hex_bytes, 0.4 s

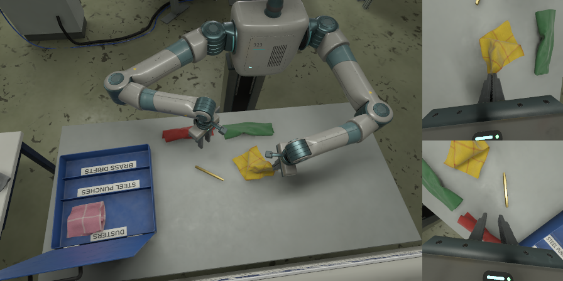R 6 1014 505, 1 100 0, -68 0 -73, 33. L 324 1061 412, -2 99 15, -12 -15 98, 2. Base. Camera 2045, 3 89 45, 100 -4 0

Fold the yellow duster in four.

800800800800800800BD47FC6298507787F1805FFF800800800
